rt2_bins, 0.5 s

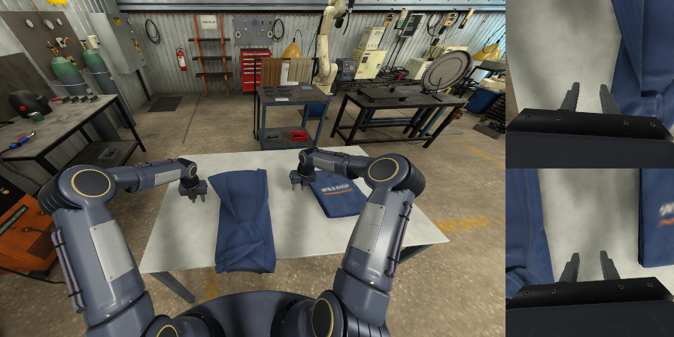R 582 -295 955, 9 0 -100, 0 -100 0, 36. L 563 199 954, 9 0 -100, -1 -100 0, 35. Base. Camera 52 -8 1608, 73 -8 -68, -10 -99 0

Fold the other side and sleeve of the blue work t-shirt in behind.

0 129 128 127 128 128 128 172 129 128 127 128 128 128 173 216 124 128
